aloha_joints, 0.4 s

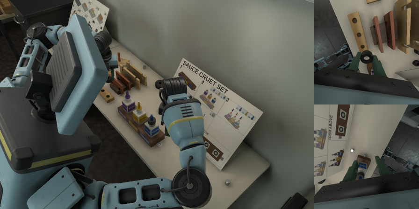R joints 140 43 -86 104 -71 103 -58, 475 -203 174, 0 1 -100, -84 -53 0, 50. L joints 147 50 -100 112 110 -94 122, 459 238 136, 0 0 -100, 88 -48 -1, 34. Torso joints 361. Base. Camera 82 -590 897, 44 52 -73, 77 -63 1
[2.563, 0.879, -1.738, 1.950, 1.913, -1.647, 2.132, 0.31, 2.445, 0.753, -1.500, 1.821, -1.239, 1.796, -1.020, 0.46, 0.361, 0.000, 0.000, 0.000]

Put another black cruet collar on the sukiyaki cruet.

[2.608, 0.617, -1.699, 1.827, 2.010, -1.632, 2.411, 0.20, 2.449, 0.754, -1.498, 1.821, -1.237, 1.798, -1.019, 0.46, 0.359, 0.000, 0.000, 0.000]
